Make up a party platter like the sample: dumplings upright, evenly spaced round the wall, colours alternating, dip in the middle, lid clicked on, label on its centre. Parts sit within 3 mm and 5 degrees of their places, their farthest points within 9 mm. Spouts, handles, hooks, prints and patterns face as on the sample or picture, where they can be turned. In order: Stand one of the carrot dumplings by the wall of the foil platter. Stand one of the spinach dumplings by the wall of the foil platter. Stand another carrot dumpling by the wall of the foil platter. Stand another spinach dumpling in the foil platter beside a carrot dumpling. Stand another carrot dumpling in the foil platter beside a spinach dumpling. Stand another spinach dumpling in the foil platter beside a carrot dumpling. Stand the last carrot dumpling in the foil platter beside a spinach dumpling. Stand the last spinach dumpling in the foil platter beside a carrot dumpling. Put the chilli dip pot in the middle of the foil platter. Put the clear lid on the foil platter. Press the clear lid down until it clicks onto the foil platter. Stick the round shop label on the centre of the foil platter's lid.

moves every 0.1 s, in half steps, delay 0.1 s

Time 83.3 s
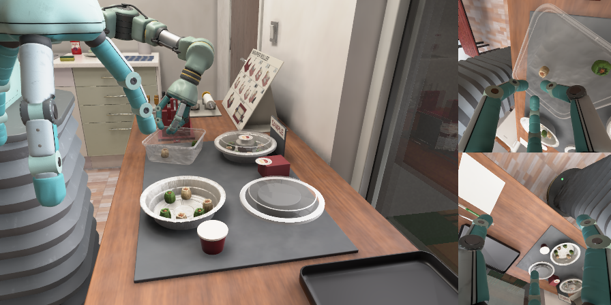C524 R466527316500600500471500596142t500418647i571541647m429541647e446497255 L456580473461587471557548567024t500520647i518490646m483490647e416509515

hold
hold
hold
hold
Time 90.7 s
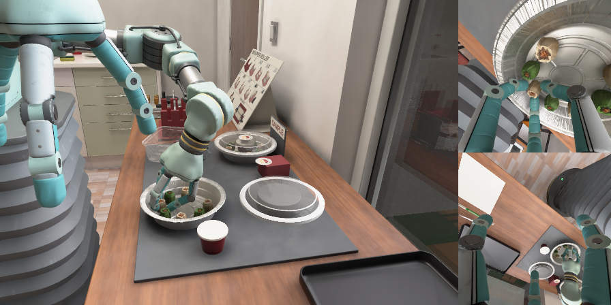C524 R466527316500600500471500596142t500418647i571541647m429541647e446497256 L465598399455589498589545504025t500520646i518490647m482489647e457521457

L508458501
L512436502
L516416503503500496500
L519402506505496493500
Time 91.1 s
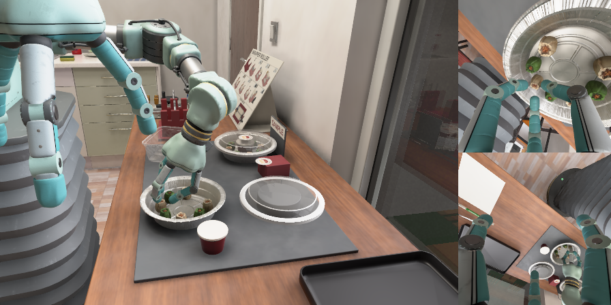C524 R466527316500600500471500596142t500418647i571541647m429541647e446497256 L467591399455589498589545504026t500521647i518490647m482490647e457517458

L517398528510494488500
L515402562514490482500
L508416599517488477500
L501436626520486471500
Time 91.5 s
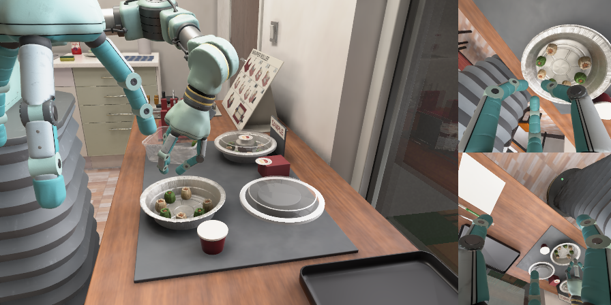C524 R466528316500600500471500596142t500418647i571541647m429541647e446497256 L471574405462592502592538510026t500521647i518490647m482490647e456504461

L494450639523480462500
L491460643530474449500
L490462641534468439500
L488462638535466431500e428446592
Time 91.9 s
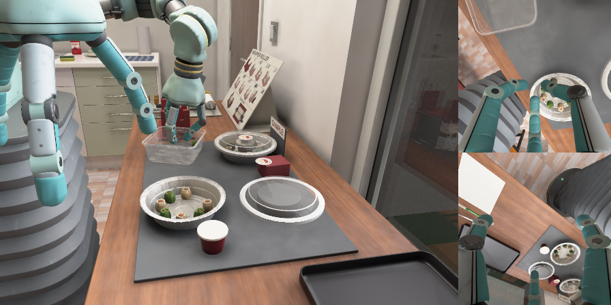C524 R466527316500600500471500596142t500418647i571541647m429541647e446497255 L471566432489598515596507528026t500521647i518490647m482490647e444488482

L488464638532464427500e422454589
L488464640527464424500
L489466643522468427500
L489464643517472434500
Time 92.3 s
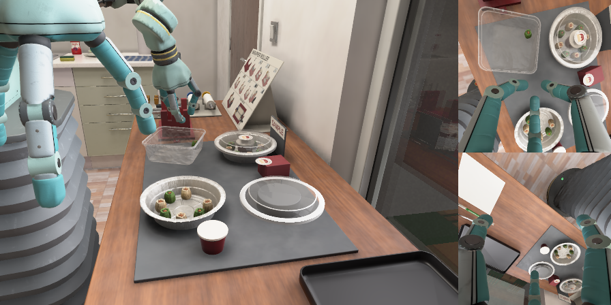C524 R466527316500600500471500596142t500418647i571541647m429541647e446497255 L471561453521593531584467543026t500521647i518490647m482490647e434483494

L493466635513478443500
L493468625511482453500
L493474602509488465500
L494480574507492475500
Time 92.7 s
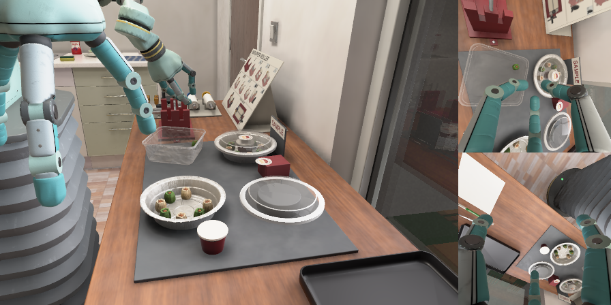C524 R466527316500600500471500596142t500418647i571541647m429541647e446497255 L471555476545579541563439549026t500521647i518490647m482490647e417481508

L496488544503494484500
L498492522
hold
hold
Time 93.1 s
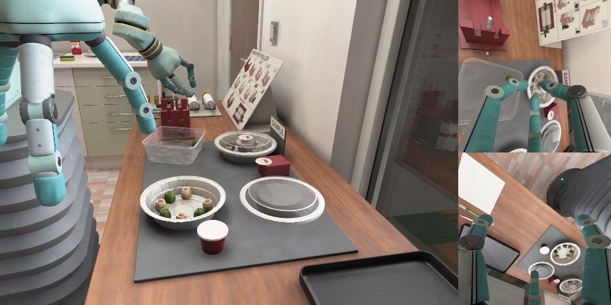C524 R466527316500600500471500596142t500418647i571541647m429541647e446497255 L470553484550574544555433550026t500521647i518490647m482490647e408483514

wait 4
L498498498
hold
hold
hold
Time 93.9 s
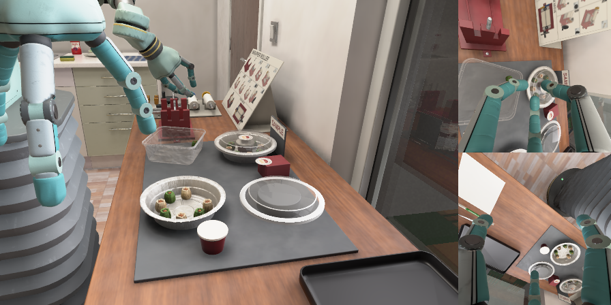C524 R466527316500600500471500596142t500418647i571541647m429541647e446497255 L470553483550574545555433550026t500521647i518490647m482490647e409483514

hold
R498500502 L496502501
R498512502e504512503 L496514501e503508496
R498528502e504530503 L496530501e503526496
R496546501e502548500 L498546500e505544497
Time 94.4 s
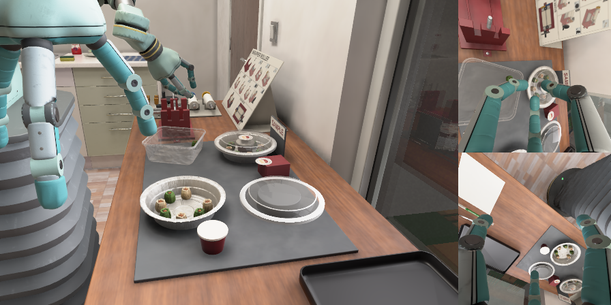C524 R466530316500600500471500596142t500418647i571541647m429541647e446499255 L470555483550574545555433550026t500521647i518490647m482490647e409484513

R498560500e500558500 L498560500e506560499
R498562502e500558500 L498562500e506562499
R498556502e502556500 L498556502e502558500
R496552501e504554503 L498552502e502556500
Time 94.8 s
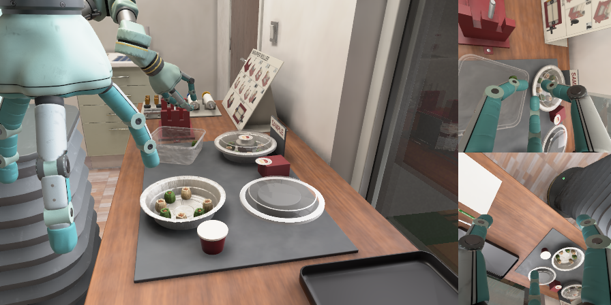C524 R466540316500600500471500596142t500418647i571541647m429541647e446509255 L470566483550574545555433550026t500521647i518490647m482490647e410494513

R496544501e504548503 L498544502e500550500
R496544499e502548502 L498546502e502550500
R498542500e502546502 L498544500e502548500
R498544500e504546503 L498544500e500548500
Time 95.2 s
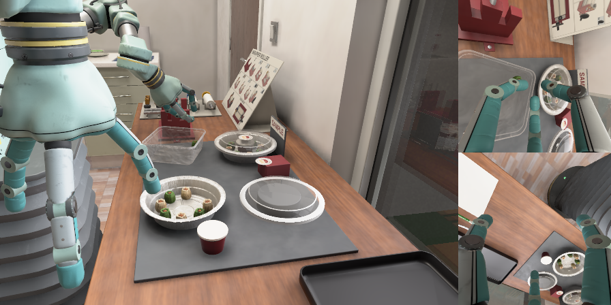C524 R465548316500600500471500596142t500418647i571541647m429541647e446517255 L470574483550574545555433550026t500521647i518490647m482490647e410502513

R498542502e504546503 L498542500e500548500
R498532502e505540505 L498532502e496542499
R498518502 Le496526499
hold
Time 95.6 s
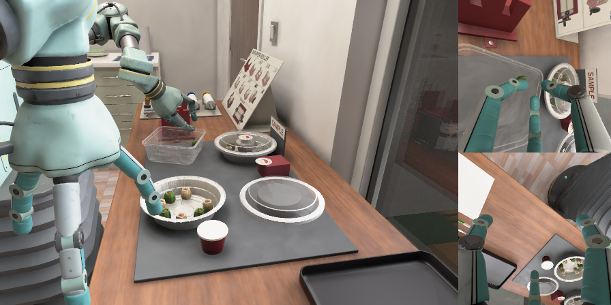C524 R466555316500600500471500596142t500418647i571541647m429541647e446524255 L470580483550574545555433550026t500521647i518490647m482490647e409509513

hold
L496500499
hold
hold
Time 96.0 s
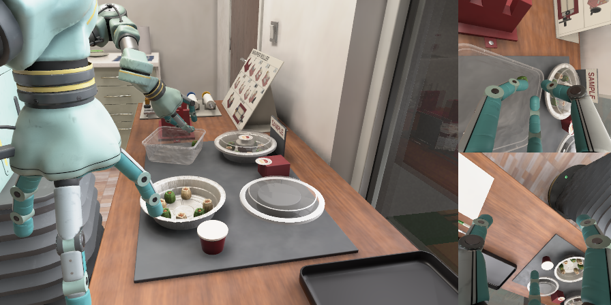C524 R466555316500600500471500596142t500418647i571541647m429541647e446524255 L470580483550574545555433550026t500521647i518490647m482490647e409509513

hold
L499510504
L500522508
L504544513502502500500
L506558513
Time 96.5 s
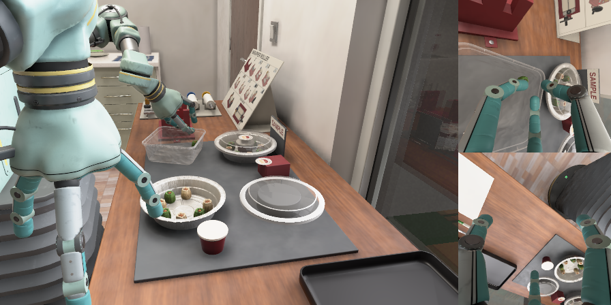C524 R466555316500600500471500596142t500418647i571541647m429541647e446524255 L471582484550574545555433550026t500521647i518490647m482490647e409510514

L506568511e522534500
L506564509500500500500e532508484
L505552507e533486476
L503534505e529478475
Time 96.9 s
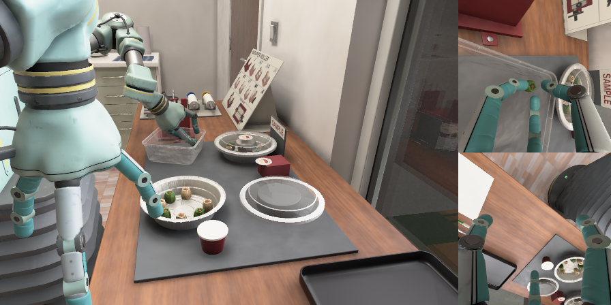C524 R466555316500600500471500596142t500418647i571541647m429541647e446524255 L472593486550574545556433549026t500521647i518490647m482490647e413515513

L500518502e519484483
hold
hold
hold
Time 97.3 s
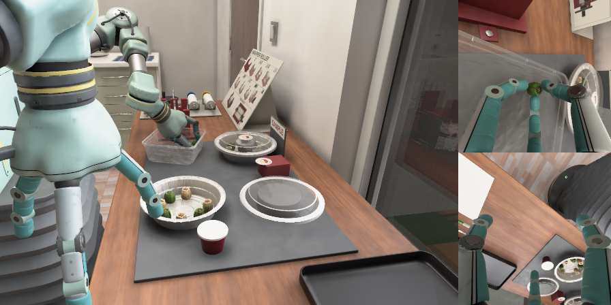C524 R466555316500600500471500596142t500418647i571541647m429541647e446524255 L473597486550574545556433549026t500521647i518490647m482490647e417512510

hold
Lt500495500i496502500m504502500
Li495503500m505502500
Lt500494500m505502500
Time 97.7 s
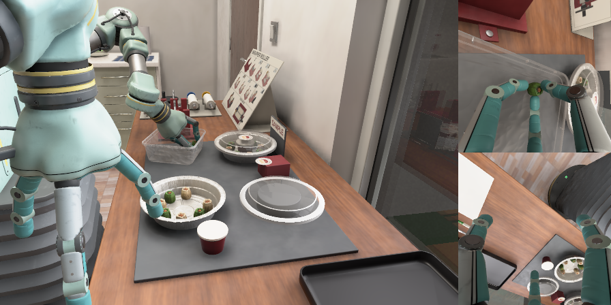C524 R466555316500600500471500596142t500418647i571541647m429541647e446524255 L473597486550574545556433549023t500519647i517490647m483491647e417512510

Lt500497498i496502498m504502498
Lt500495498i495503497m505504497
Lt500495498i494503497m505504497
L498496500i495503498
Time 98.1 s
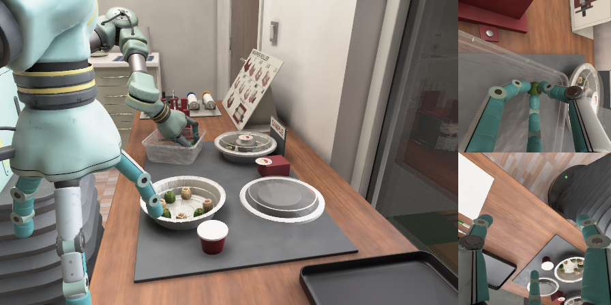C524 R466555316500600500471500596142t500418647i571541647m429541647e446524255 L472597486550574545556433549016t500516646i514492646m486492646e417512510

L494490497
L487482492
L475484479
L467492471e521472473
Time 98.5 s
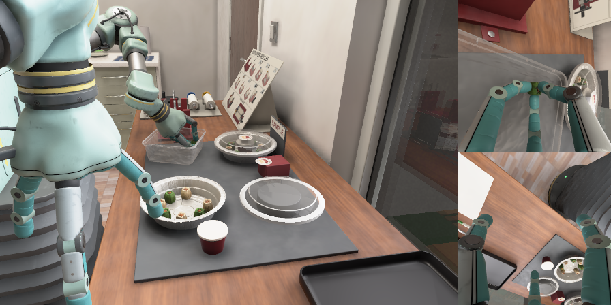C524 R466555316500600500471500596142t500418647i571541647m429541647e446524255 L471596485550574545556433549015t500515647i513493646m486492646e416511510

L468504474e534462458
L479512482500500502500e538458452
L487510492e527472464
Le514486482
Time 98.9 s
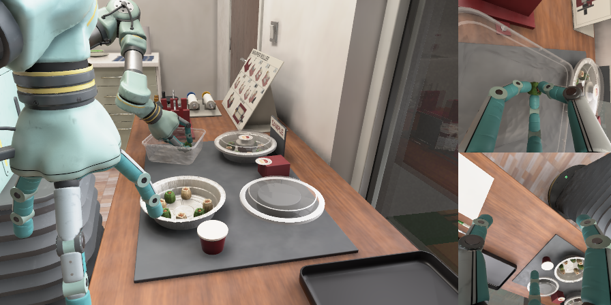C524 R466555316500600500471500596142t500418647i571541647m429541647e446525255 L467597481550574545556433549015t500515647i513493646m487492646e420506505

hold
hold
hold
hold
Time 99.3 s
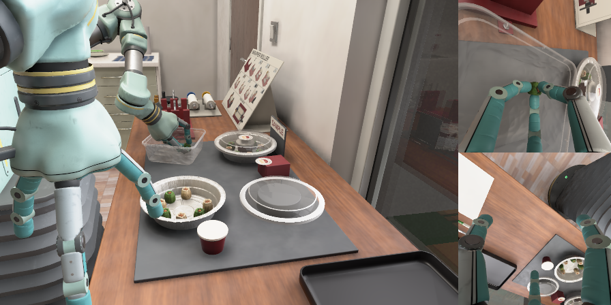C524 R466555316500600500471500596142t500418647i571541647m429541647e446525255 L467597481549575545556433549015t500515647i513493646m487492646e422504502

Lt500497499i497502499m503502499
Lt500500499i500500499m501501499
Lt500504500i503498500m497499500
Lt500505500i504497500m496498500
Li504498500
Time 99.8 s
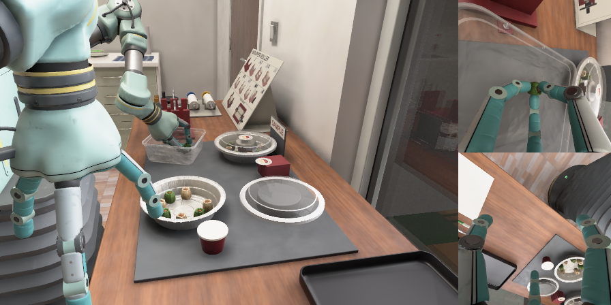C524 R466555316500600500471500596142t500418647i571541647m429541647e446525255 L467597481549575545556433549019t500518647i515492646m485491646e422504502

hold
L496490499i501500501
L493478497e486500512
L487454492e472496521
